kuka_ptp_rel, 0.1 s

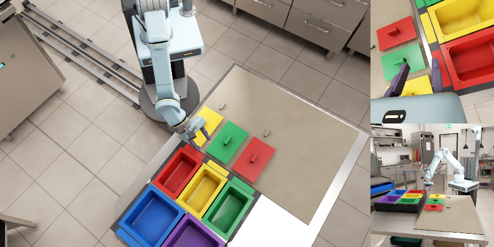R joints -1 44 -4 100 99 33 41, 717 61 121, 65 40 -65, 53 -85 1, 48. Torso joints 558. Camera 1095 -10 1081, -45 4 -89, 20 98 -6

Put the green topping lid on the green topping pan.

PTP_REL {A1 -4.26, A2 -0.05, A3 -3.64, A4 2.53, A5 8.82, A6 2.22, A7 -5.88}
GRIP(55.5)
SET_torso({t1 0.9})
